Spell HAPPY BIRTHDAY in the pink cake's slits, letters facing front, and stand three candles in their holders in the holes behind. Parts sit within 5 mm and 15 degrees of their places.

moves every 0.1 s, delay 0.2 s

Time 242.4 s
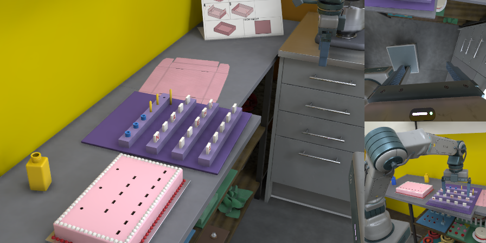C531 R601641575500600500524500597110e672568524

hold
B505500499
B518500495
B535500491
B547499487
B548499487
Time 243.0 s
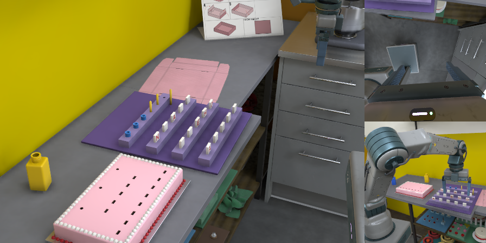C531 R598640576500600500524500597110e669568524

B538500490
B522500496
hold
hold
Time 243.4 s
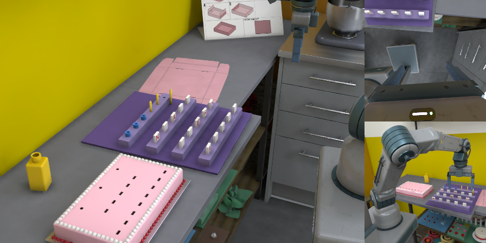C531 R583641582500600500527500596110e654568528

hold
hold
hold
hold
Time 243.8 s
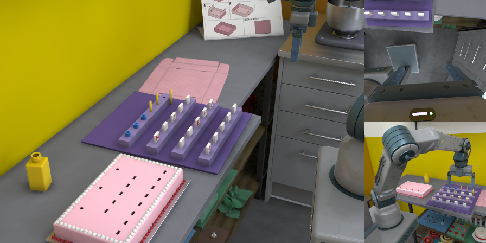C531 R583641582500600500527500596110e652567528

R491503495500499502500
R481507489501497504500
R469511482502495506500
R461513477502494508500
R454516473502493511500
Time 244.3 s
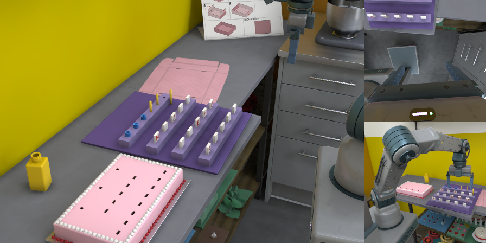C531 R580642580497600500526500597110e652568529

R450517472502492513500
R449517471502491514500
R448517470502490514500e492510518
R448517469501491514500e488510520
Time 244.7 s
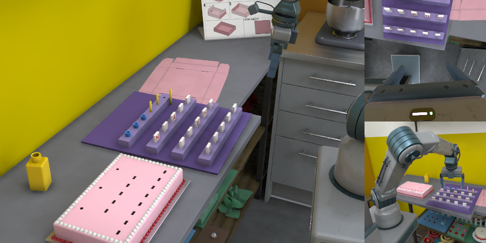C531 R562648570483599503516500599110e650569532

R450516470501492514500e483508520
R457514474500493511500
R467511480500495508500
R479507488500497505500
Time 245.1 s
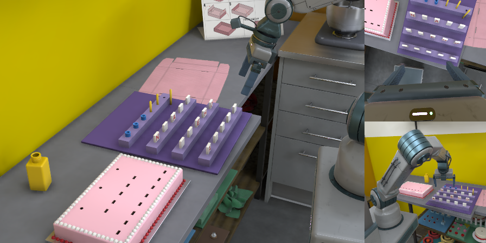C531 R541655557465594501504500600110e644572540

R489503493
R496501497
hold
hold
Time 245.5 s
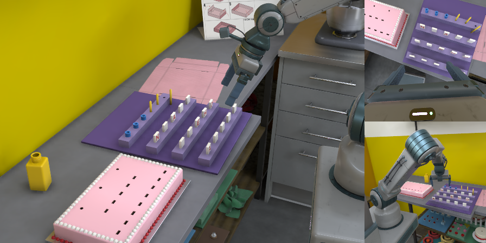C531 R531659551458591499499500600110e638572543

hold
hold
R495501504500506500500
R490501507500514500500
R485502511500523499500
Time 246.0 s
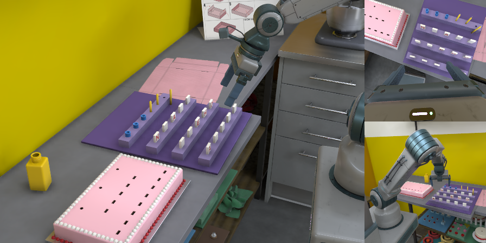C531 R531659551458591500499500600110e638572543

R483503512500529498500
R482504514500533498500
R482503514499536498500
R483502514499538499500
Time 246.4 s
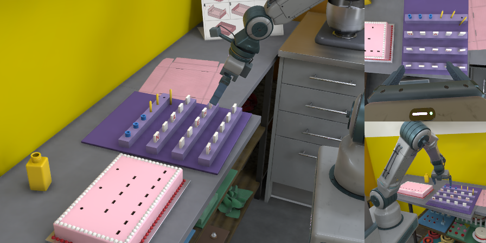C531 R525660556461591513533500594110e624562536

R484502514500538499500
R485502513500538499500
R486503512499538499500e467508507
R486503511498538499500e475517521
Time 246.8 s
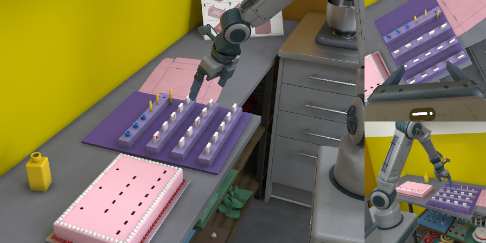C531 R518661561475592530576500565110e602554525

R486503511499537499500e477522527
R486503510499537500500e476524527
R486503510499538500500e474523522
R487503509499538500500e474525521
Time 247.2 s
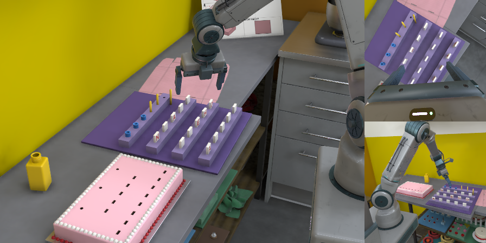C531 R512662566494593536598500517110e590559531

R486503508499537500500e475528522
R486503508499537501500e476529521
R486503509499538501500e476530519
R485503508499538501500e476531516
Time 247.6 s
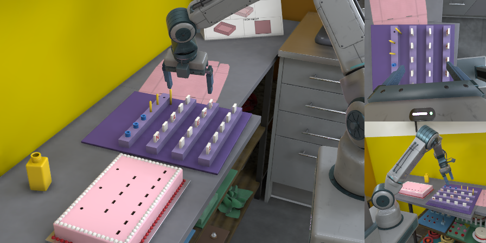C531 R506663569513594532593500465110e580570541

R484503508499537501500
R483503508499537501500e475529508
R482503508500537502500e476530508
R481504508500537502500e475531506
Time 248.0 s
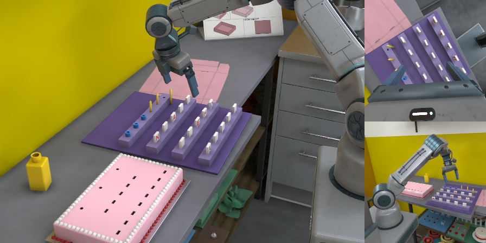C531 R500664573526595520562500421110e570582547

R480504509500536501500
R481503508500531501500
R484503507501524501500
R490501505501515501500
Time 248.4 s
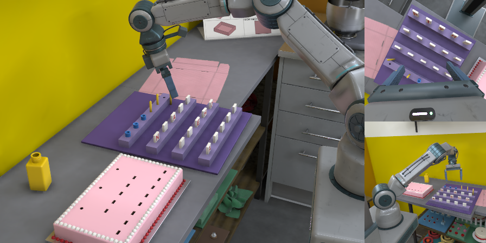C531 R492665576530595504514499401110e559595549

R494500503500508501500
R498500501500503501500
hold
hold
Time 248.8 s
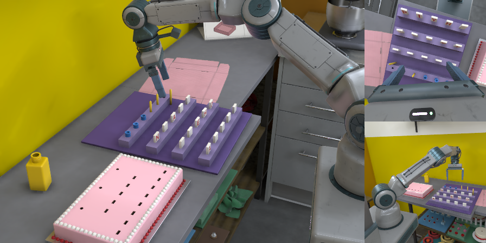C531 R488666578529596498494499400110e553601548

hold
R506503502500494501460
R514506504500487503460
R521508506500479505460
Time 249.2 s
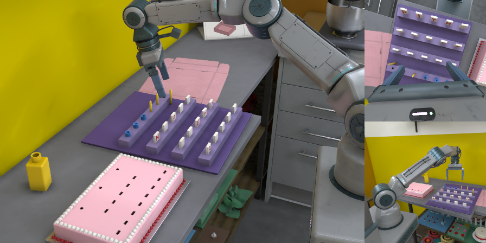C531 R488666578529596498495500400110e553601548

R524510507499474506460
R526511507498470507500
R526511507496467508500
R526511506495466508500
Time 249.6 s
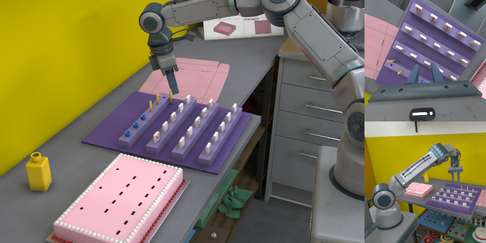C531 R496670580522597506526500403030e564595553

R525512505495466507500
R526513505494466506500
R526514504494467506500
R524515504494471505500
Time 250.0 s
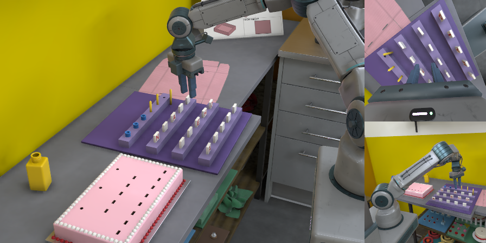C531 R507675583508599507568500427030e582590559

R521515503495476503500
R515515502496484502500
R510513501498491501500
R505509501
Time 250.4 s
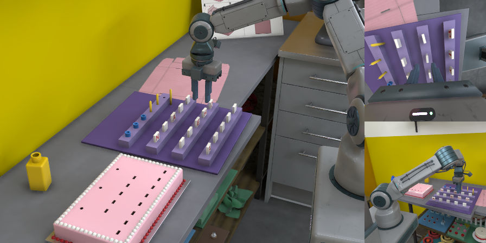C531 R517681585500600501591500458030e597594564

R502505501
hold
hold
hold
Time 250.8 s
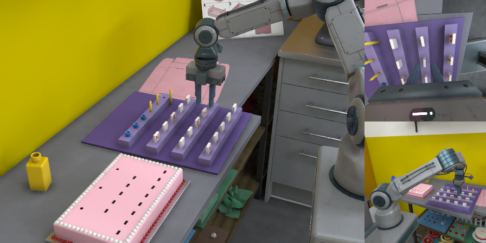C531 R519684585500600500593500463030e600596566

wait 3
R499504500
R499509501
R499514501
R500516501
R500515500
